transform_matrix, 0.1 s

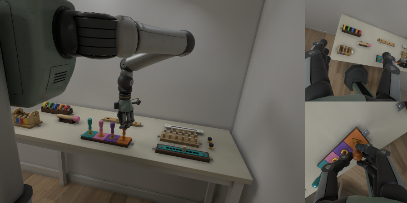R 415 -234 109, 1 0 -100, -68 -73 -1, 17, tips 0 -15 144, 23 8 144, 0 20 147, -23 7 144. L 432 383 440, 62 -18 -77, 2 -97 25, 126, tips 0 76 145, 23 -74 147, 0 -74 147, -23 -74 147. Base. Camera -411 -427 520, 95 6 -30, 9 -99 9
right matrix: 0.731 -0.682 0.009 0.415 -0.682 -0.731 0.002 -0.234 0.005 -0.008 -1.000 0.109; gripper: 0.017; thumb: 0.000 -0.015 0.144; index: 0.023 0.008 0.144; middle: 0.000 0.020 0.147; ring: -0.023 0.007 0.144
left matrix: 0.788 0.021 0.616 0.432 0.168 -0.969 -0.182 0.383 0.592 0.247 -0.767 0.440; gripper: 0.126; thumb: 0.000 0.076 0.145; index: 0.023 -0.074 0.147; middle: 0.000 -0.074 0.147; ring: -0.023 -0.074 0.147
base: 0.000 0.000 0.000

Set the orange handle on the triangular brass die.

right matrix: 0.326 -0.945 0.008 0.416 -0.945 -0.326 -0.003 -0.234 0.006 -0.007 -1.000 0.109; gripper: 0.003; thumb: 0.000 -0.006 0.141; index: 0.023 0.009 0.144; middle: 0.000 0.005 0.142; ring: -0.023 0.008 0.144
left matrix: 0.788 0.021 0.616 0.432 0.168 -0.969 -0.182 0.383 0.593 0.246 -0.767 0.439
